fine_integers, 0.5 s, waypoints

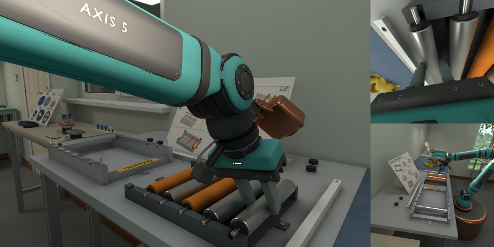R 426 -176 39, 32 -28 -91, 32 93 -18, 32. Camera 14 -207 248, 91 39 -16, 39 -92 -1
42605,-17643,3868,3974,27279,-3404,3164

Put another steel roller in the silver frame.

42326,-18310,4477,4003,27231,-3772,9
